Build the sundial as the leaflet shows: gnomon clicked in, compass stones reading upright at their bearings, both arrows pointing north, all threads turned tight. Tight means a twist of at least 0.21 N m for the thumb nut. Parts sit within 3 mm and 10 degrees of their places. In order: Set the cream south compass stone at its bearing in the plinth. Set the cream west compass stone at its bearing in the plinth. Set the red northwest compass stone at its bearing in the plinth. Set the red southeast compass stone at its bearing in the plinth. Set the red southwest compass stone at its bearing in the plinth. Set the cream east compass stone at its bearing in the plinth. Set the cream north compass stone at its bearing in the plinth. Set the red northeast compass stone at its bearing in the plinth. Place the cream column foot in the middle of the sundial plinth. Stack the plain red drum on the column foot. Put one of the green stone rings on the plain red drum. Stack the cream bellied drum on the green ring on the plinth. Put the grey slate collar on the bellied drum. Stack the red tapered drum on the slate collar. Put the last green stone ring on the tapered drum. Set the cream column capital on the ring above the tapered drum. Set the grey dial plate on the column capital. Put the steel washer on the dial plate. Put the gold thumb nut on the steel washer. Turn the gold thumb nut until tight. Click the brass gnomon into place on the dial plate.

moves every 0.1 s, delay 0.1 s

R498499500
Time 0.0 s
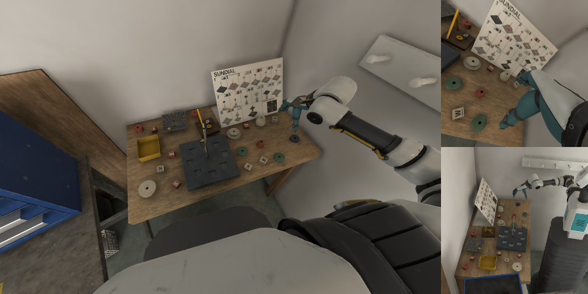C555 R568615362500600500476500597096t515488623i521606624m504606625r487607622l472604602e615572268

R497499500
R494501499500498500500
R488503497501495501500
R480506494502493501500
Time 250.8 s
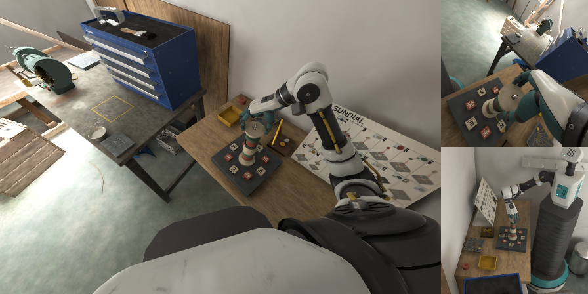C555 R529605339498600492405501532066t515506625i524587626m506587626r490542556l478542550e589602284

hold
hold
R499499499t501511500i500495500m500494499
R499500500t501500500i500499500m500499500
R499499500t500498500i500502500m500502500
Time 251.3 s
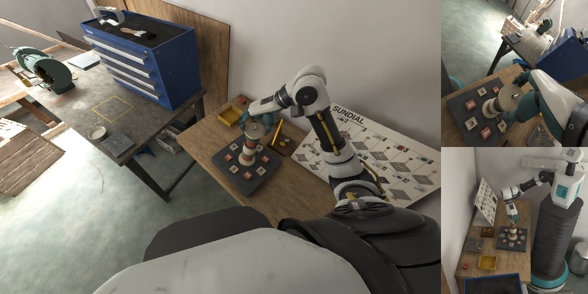C555 R528606339498600492405501532066t515506624i524587626m506587625r490542556l478542550e589603283

R499497500t500496500i500504500m500504500
R499490502t500492500i500510500m500510500r500499502l500499501
R500482505t500492500i500508500r500498506l501498505
R501473508t500495500r500500505l500499504
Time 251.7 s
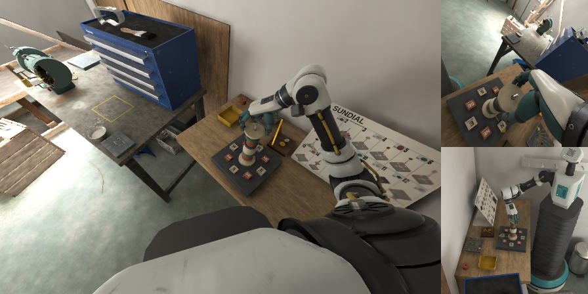C555 R529604340498600492405501532081t515499625i524595626m506595626r490541557l478541551e588601285

R502468510t500499500m500501500r500500503l501498504
R501471509r500500502l500499504
R500480506r500500502l501499504
R500489502r500500502
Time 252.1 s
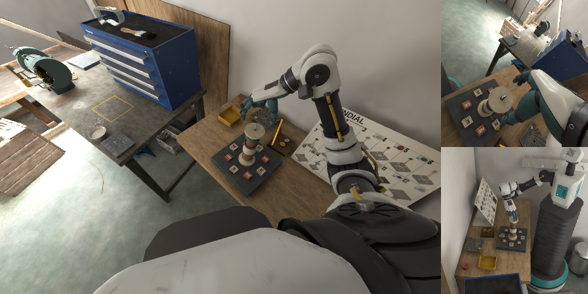C555 R530593343498600492405501532086t515496624i524597626m506597626r490541562l478539557e586597293

Rr500500502
R499498499r500500502l500500501
Rr500500502
hold
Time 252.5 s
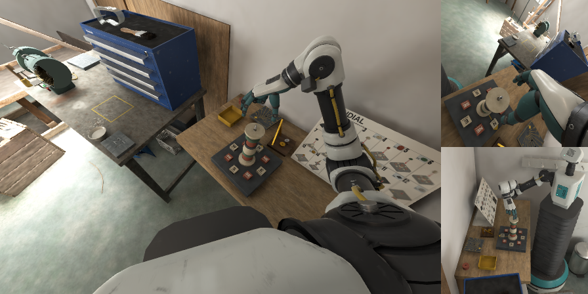C555 R530591344498600492405501532086t515496624i524597626m506597626r490541564l479539559e586597293

Ri499501500m500499500
Rt500498500i497503500m499486498
Rt500495499i495505499m498460482
Rt500493499i493506499m499454464
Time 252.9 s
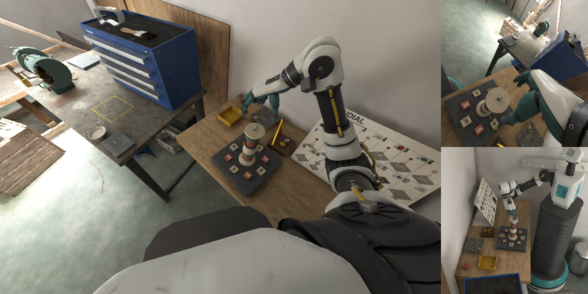C555 R530591344498600492405501532084t515495624i522600626m506588624r490541566l479539560e586597293

Rt500494499i494505499m501465454
hold
hold
Rm500499496
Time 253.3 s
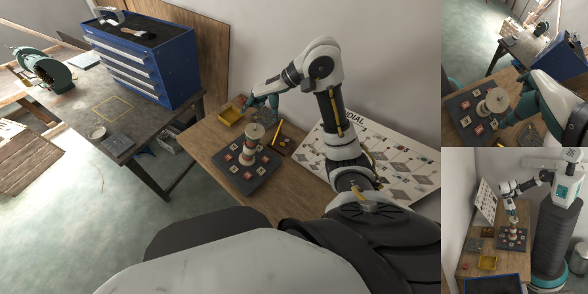C555 R530591344498600492405501532071t515488623i515604624m506543576r490541566l479539560e586597293

Rm500500498
R502501503t500511501i500488501
R509506509t500516501
R518514518501502498500t500514500i500487500
R528522526503504495500t500512500i500489500
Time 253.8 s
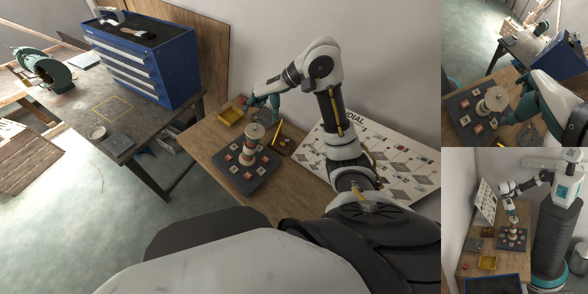C555 R533593346498600492405501532052t515501624i515592626m506544574r490541566l479539560e587596292

R534529533504507492500t500514500i500488500
R538532538506510489500t500514500i500488500
R539534540507512486500t500511500i500488500
R541535541507513484500t500505500i500497500
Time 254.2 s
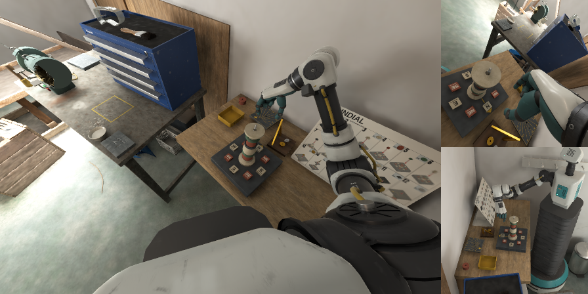C555 R547605360509600498410509543029t515516624i515578625m506544574r490541566l479539560e584600292

R540534540506513485500t500503499i500495499
R539534540505513485500t500501500i500496500
R535534536505512487500t500503500
R529534529504509489500
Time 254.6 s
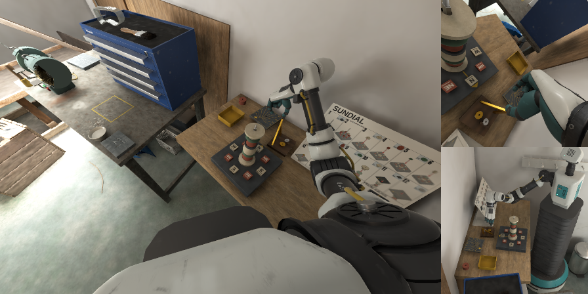C555 R562618375526597501421521557022t515520624i515572625m506543574r490541566l479539560e576604294

R521529520503506492500t500507499i500493498m500500499l500500499
R511522511t500501500i500499500m500500501l501500500
R504513504t500504499i500494499m500500499l500500499
R501505500t500498501i500503501m500500501l500500501
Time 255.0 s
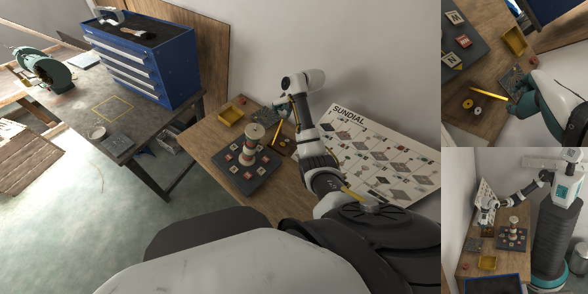C555 R572631384536593500429527565015t515525624i515568625m506543574r490541566l479539559e570605296

R499500499
hold
hold
hold
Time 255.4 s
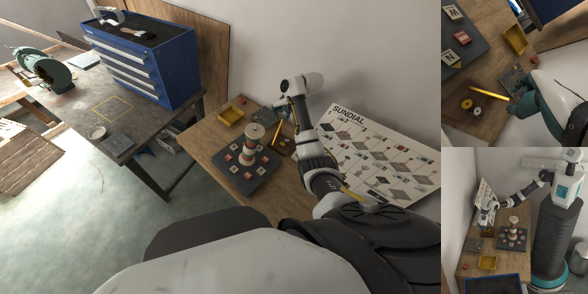C555 R573633384537593501429527565018t515523625i516570626m506543574r490541566l478539560e570606296

R499498499
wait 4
R500497498
hold
hold
hold
R500504497
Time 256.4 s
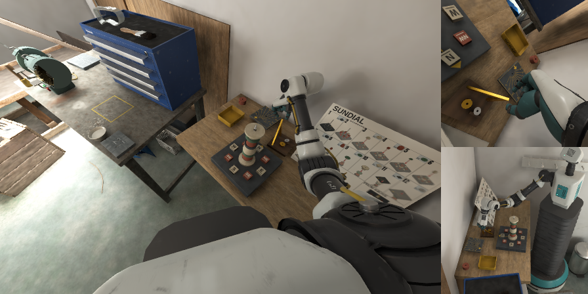C555 R573632384536593501429527565019t515523625i516570626m506543574r490541566l478539560e570606296

R502510496
R503515495
R503514495
R502514495
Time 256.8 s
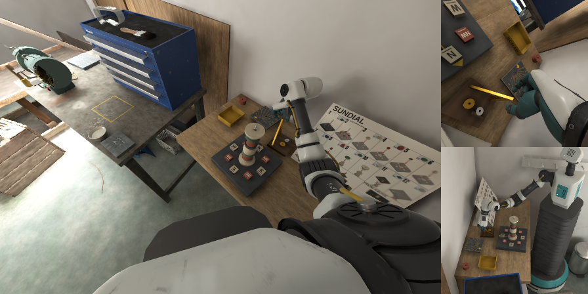C555 R574638383536593501429527565019t515523625i516570626m506543574r490541566l478539560e571607293

R502511495
R501506497
hold
R499499499
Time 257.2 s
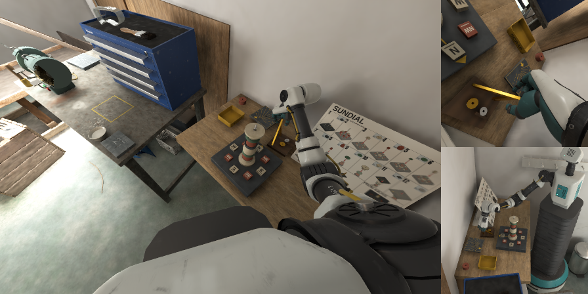C555 R575641382537593501429527565019t515523625i516570626m506543574r490541566l478539560e572608292

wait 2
Rt500506500i499495500
hold
Rt500506500i500494500
Rt500505500i501494500
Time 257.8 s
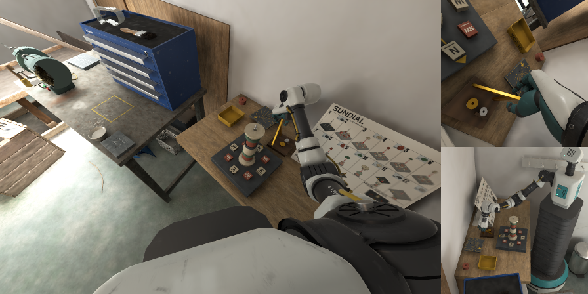C555 R575642382537593501429527565012t515528625i515566626m506543574r490541566l478539560e572609292

Rt500505500i501494500
Rt500505500i500494500
Rt500505500i500494500
Rt500505500i501494500
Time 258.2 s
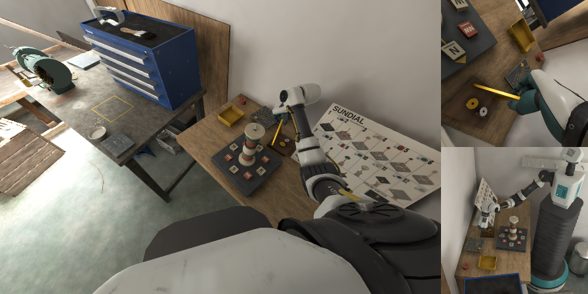C555 R575642382537593501429527565002t515534625i516559626m506543574r490541566l478539560e572609292

Rt500505500i501493500
Rt500502499i501496499
Rt500506498i501494498m500500499r500500499l501500499
Rt501510496i502491496m500500497r500500497l501500497
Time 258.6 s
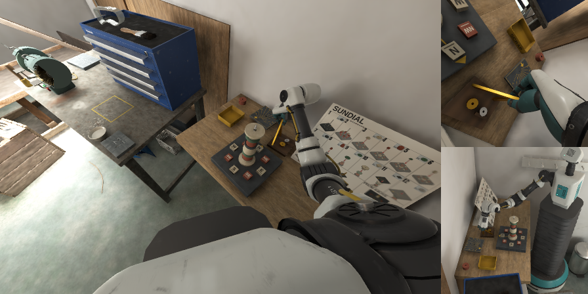C555 R575642382536593501429527565000t515536625i516556626m506543574r490541566l479539560e572609292

R501498498502500501500
R503497495504500504500t501510497i501490497m500500497r500500497l501500497
R505496493506500506500m500500497r500500497l501500497
R507496491507500508500m500500497
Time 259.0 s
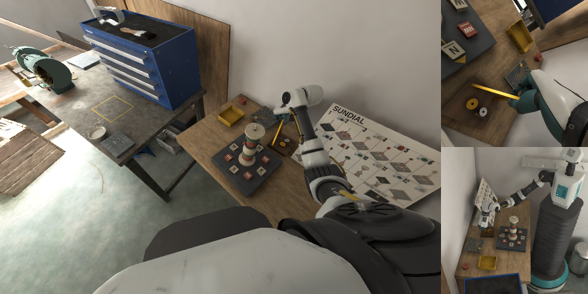C555 R576641381532594505428521566000t515537624i516555626m506543570r490541562l479539556e577608288

R508497491508500508500m500500497r500500497l500500498
R508497491508500509500m500500497l500500498
R506497493507500508500m500500497r500501497l500500498
R505498494506500507500
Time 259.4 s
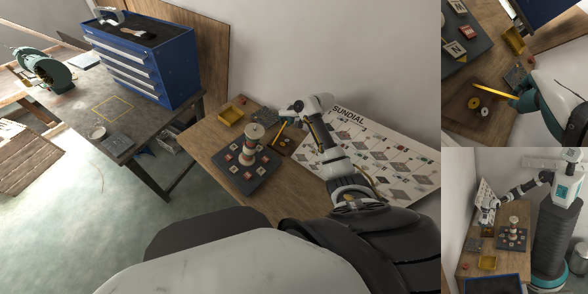C555 R578641379521596516426505567000t515537624i516555626m506543566r491541559l479539553e590604278

R502498495504500505500m500500497r499501498l500501499
hold
R499498499
Rm500501499r500501499l500501499
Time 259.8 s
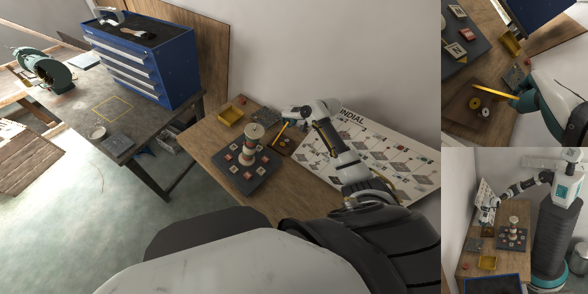C555 R579641378517597519426500567000t515537624i516555626m506544564r490542557l479540552e595602275

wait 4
Rt501505499i501495499
R499499499t500501500i500499500
Rt500498500i500502500
R500497499t500496500i499504500
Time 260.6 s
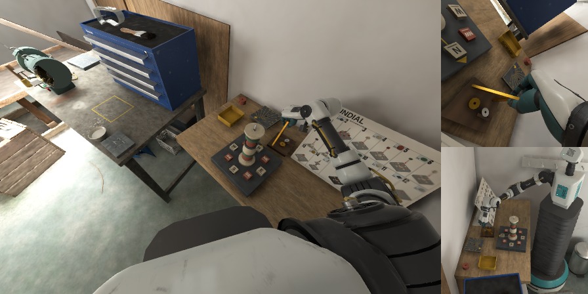C555 R579641378517597519426500567000t515536625i516556627m506545563r490542556l478541551e595602275

R500488499500502500500t500490499i499512499m500500502r500499502l500499502
R501479500499505500500t500487500i499514499m500499505r500497503
R506471504498513501500t500492500i499510499m500499504r500499506l500499505
R513467508497522502500t500497500m500499507r500499504l501499503
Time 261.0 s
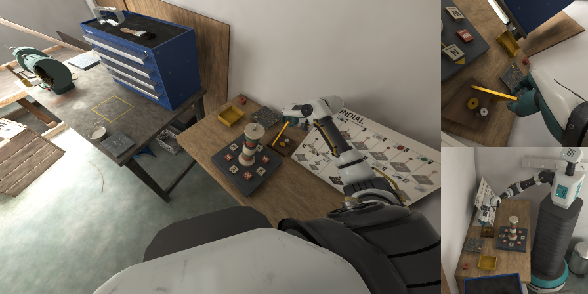C555 R579637378517597518428500570013t515527624i515566626m506544565r490541558l478540553e596600275

R520472512496529503500m500500505r500500503
R524480514495532503500i500499500m500500505r500500502l501500502
R524489514495530504500i500499500r500500502
R520496512497528503500m500500502r500500502l500500502
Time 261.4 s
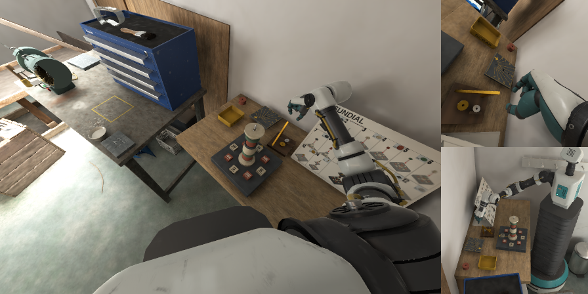C555 R588627383518598504462503593018t515524624i515570625m506543573r490540563l479539557e592599283

R514509508497529504500r500500502l500500502
R509520505497531504500r500500502
R506528503498533505500
R504532501498535505500
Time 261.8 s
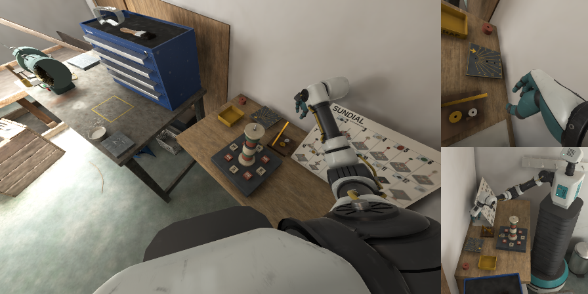C555 R594632386511599494502506600017t515524624i515570625m506543574r490540566l479539559e583604287

R503535500499535506500
R502536500500534505500
R501536500501530505500
R500533499501525504500
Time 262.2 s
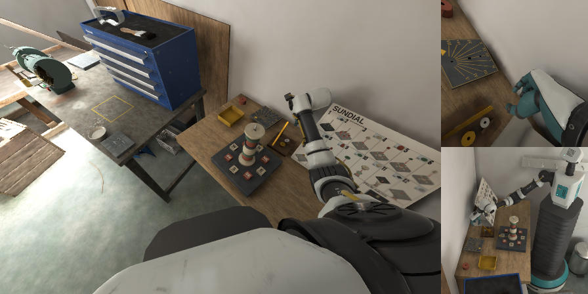C555 R595646386498600490547509588017t515524624i515570625m506543574r490540566l479539559e574609290

R500527498501516502500
R500519498500508501500
R500509499
hold
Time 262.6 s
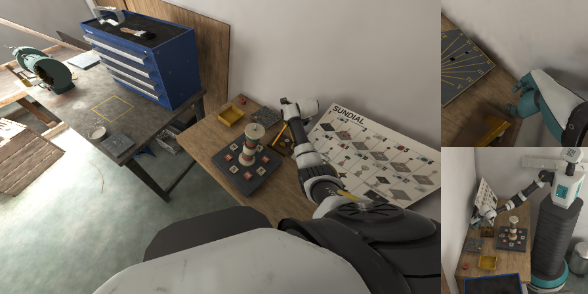C555 R595656386493599492563511577017t515524624i515570625m506543574r490540566l479539559e570610291

hold
hold
hold
hold
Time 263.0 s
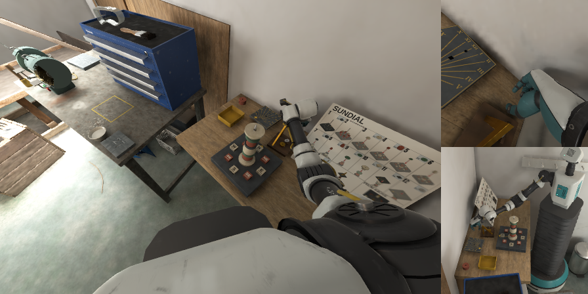C555 R595657386493599492563511577017t515524624i515570625m506543574r490540566l479539559e569610291

hold
R499505499
R498512499
R497514498
R498511498
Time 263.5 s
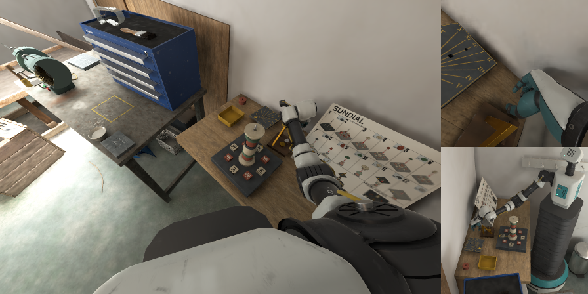C555 R595660386493599491563511577017t515524624i515570625m506543574r490540566l479539559e569610291

R497508496
R495506495
R493502493
R493500491
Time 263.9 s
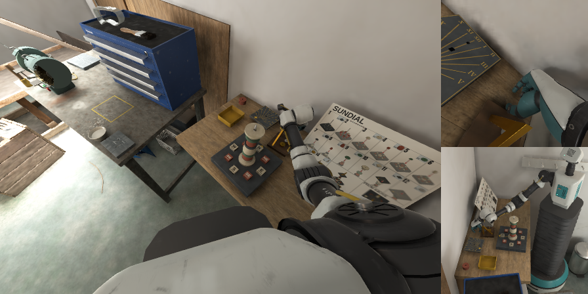C555 R594664385493599492563511577016t515525624i515570625m506543574r490540566l479539559e567612290

R492499490
R492498491
R492498491
R492498491t500497500
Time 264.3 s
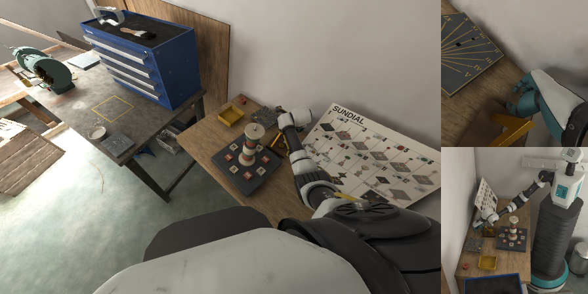C555 R591664382493599492563511577015t515526624i515570625m506543574r490540566l479539559e568614287

R492498491
R493498492t499496501
R495498494
hold
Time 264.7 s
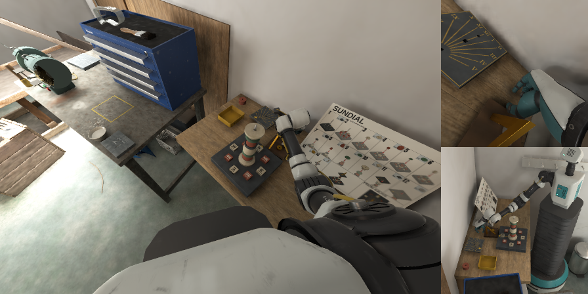C555 R589664379493599492563511577016t515525624i515570625m506543574r490540566l479539559e568616283

Rt500497500
Rt500497500
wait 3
R501488501500504500500
R503478503498509502500t501497501
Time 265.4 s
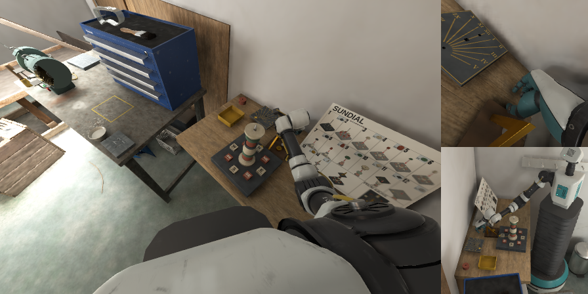C555 R588664379493599491564511576018t515524624i515570625m506543574r490540566l479539559e568616283

R504467508497518504500t501498500
R504464511495526505500t500501500
R503463513495529506500t500502500
R502466512496526506500t500502500
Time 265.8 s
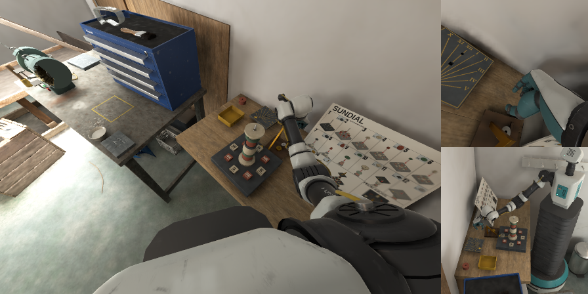C555 R590651383483598490583520552019t515523625i515570625m506543574r490540566l479539559e565609295

R501472509497519504500
R500477506498512502500
R500487502
R499494500
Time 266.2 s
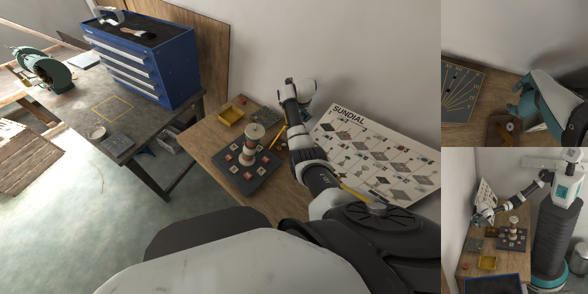C555 R590642386477597491591525534018t515524625i515570625m506543574r490540566l479539559e563602303

R499498499
R499498499501500500500
R499498499
hold
Rt500499500i500501500m500501501
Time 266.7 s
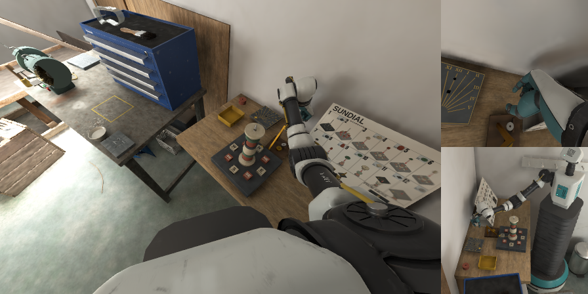C555 R590642386477597491591525534018t515524625i515570625m506543574r490540566l479539559e563602303

Rt499492501i501510502m499499510r500499505l500499502
Rt499479502i502522502m498512533r499501525l501498515
Rt500470499i504529499m497542547r496526550l499510538
Rt501473497i502524497m498556539r497558549l494542546
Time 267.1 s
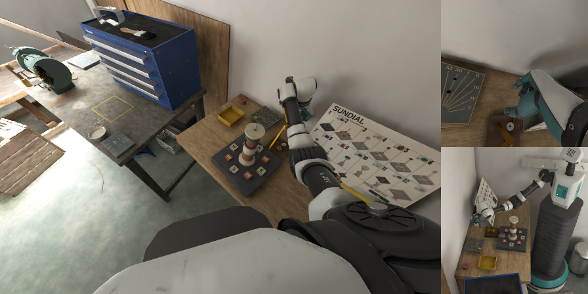C555 R590642387477597492591525534043t514509627i516587628m505547598r490538583l480536569e563602303

Ri504514497m500544517r499558528l492562527
Rm501524501r500541505l495550505
Rm500512499r501518498l499527493
Rl500510495
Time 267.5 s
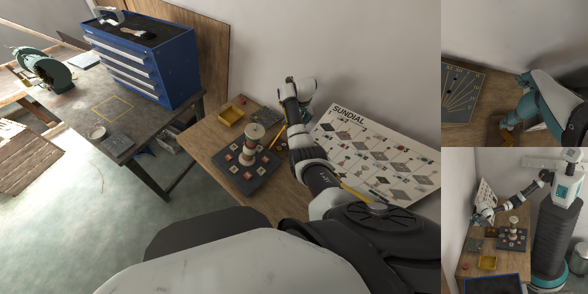C555 R590642387477597492591525534096t515488623i521606624m504603625r487604622l472599605e563602303

Rm500504500r500503499l500505497
Rl500502499
R498499501501502501500t500516501i500489501m500488500r500489500l500493504
R494500505502505503500m500488500r500488500
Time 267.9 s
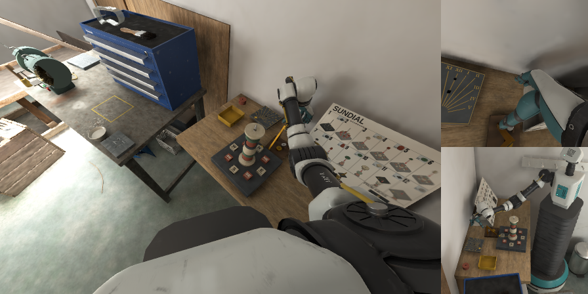C555 R590642387477597492591525533096t515492624i521602625m504603625r488604622l472603603e563602303

R491502509505512507500t500514500i500487500m500488500r500489500
R489503510509520512500t500512500i500489500m500488500r500489500l500492503
R490504509511526515500t500514500i500488500m500488500r500488500l500492503
R491504509511530518500t500514500i500488500m500488500r500488500l500492502
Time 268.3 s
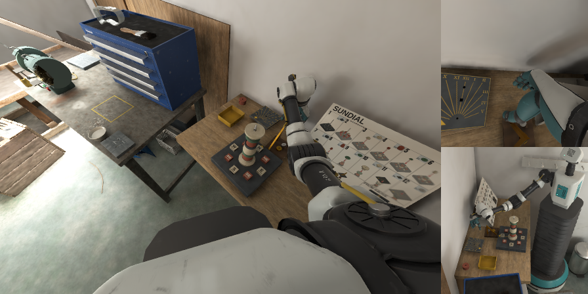C555 R586644391465594506593533518064t515508624i521587625m504588625r488589622l472593608e562601304

R491504508509532519500t500512500i500488500m500488500r500488500l501485501
R491504507508533519500t500509500i500488500m500488500r500488500
R491505507507533519500t500498500i500499500m500499500r500493500l500491500
R491507507506532519500t500503499i500497499m500499499r500494500l500493500
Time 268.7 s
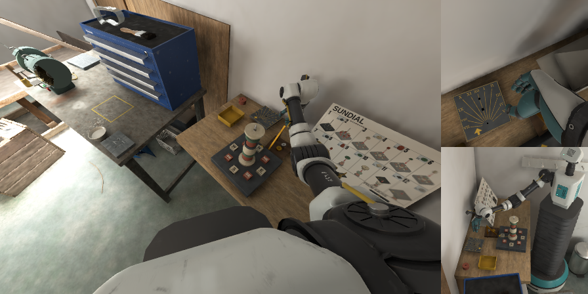C555 R582646396452580536581556484035t515523624i521572625m504573625r488574622l473577609e564601304

R492509505504530518500t500502500i500496500m500495500r500496500l500496500
R493512502502527517500t500503500i500495500m500495500l500496500
R495512501501521513500t500502500i500497500m500496500
R497511499500514508500t500503500m500500499
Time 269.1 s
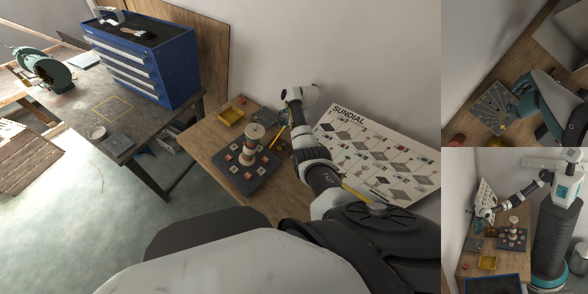C555 R580650399453566559553574460031t515524624i521569625m504570625r488569622l472572609e565602302

R498507499500508504500t500507499i500497500m500499500
R499503498500503502500t499500500i500499500
Rt500503499i500497499m500498500
Rt500497501i500501500m500499500
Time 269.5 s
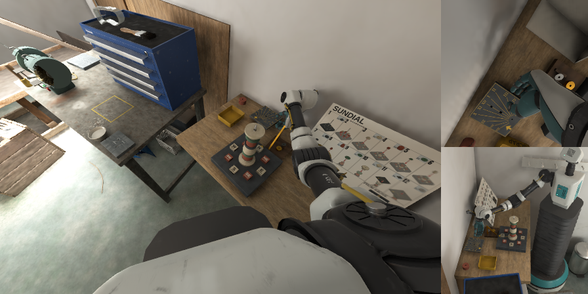C555 R579653400455563564545577455025t515527624i521567625m504569625r488569622l472571609e565602302

hold
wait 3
R499503499
R499509500
R498514500501500500500
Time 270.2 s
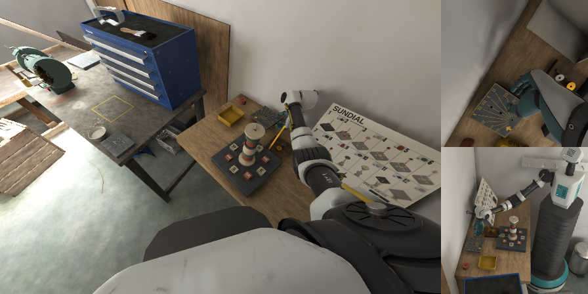C555 R579655400455563563545577455028t515525625i521568625m504569625r488569622l472571609e564602303

R497514501502500501500
R495510503505500504500
R493504507509499507500
R493500507509499507500
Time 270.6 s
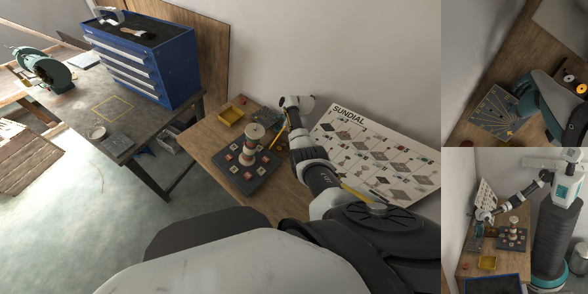C555 R578660402452556567541582460028t515525625i521568625m504569625r488569622l472571609e564602302

R493498506508499506500
hold
R498497500502500502500
hold
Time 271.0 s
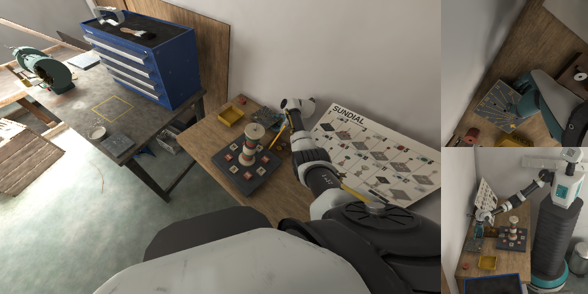C555 R576659404448549571536587467028t515525625i521568625m504568625r488569622l472571609e565603301

hold
hold
Rt500506500i500496500m500496500r500495500l500495500
hold
Rt500506500i500496500m500495500r500494500l500495500
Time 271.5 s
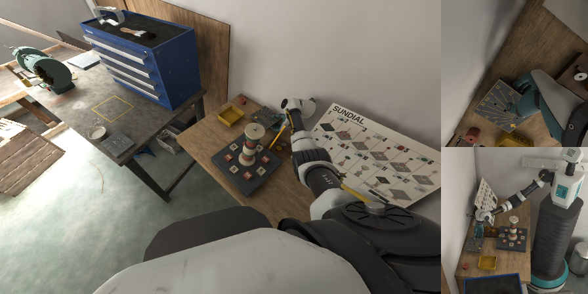C555 R576660404448548571536587467021t515529625i521566625m504566625r488565622l472568610e565603301

Rt500505500i500501500m500495500r500494500l500501500
R498497499t500505500m500495500r500494500
Rt500505500m499500500r500499499
Rt500505500m500501500
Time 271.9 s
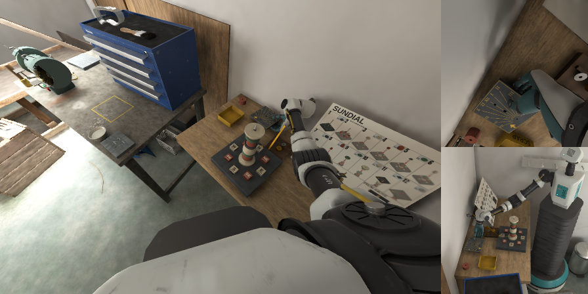C555 R576660404448548571536587467014t515535625i521567625m504562626r488562622l472569610e565603301

Rt500505500r500501499
Rt500505500
Rt500505500
Rt501514494i500492498m500495498r500497499l500498500
